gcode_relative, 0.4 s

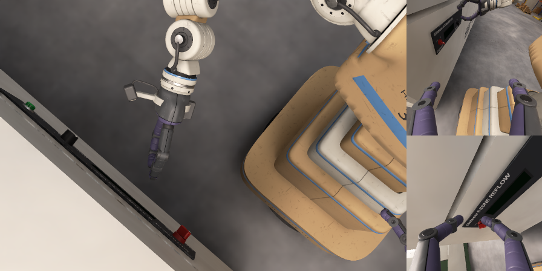R 412 -358 863, 84 32 -43, -27 -45 -85, 33, tips 0 -29 146, 0 21 146. L 286 28 872, -2 -81 -59, -95 -17 27, 126, tips 0 75 146, 0 -74 147. Camera 417 -232 1723, -12 -11 -99, -65 76 0

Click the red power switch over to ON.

T1 G91 G1 X4.1 Y28.6 Z-33.7 A14.7 B1.8 C-6.4 S17.4
T1 M100 (thumb) 0.0 0.1 2.4
T1 M100 (index) 0.0 10.5 3.8
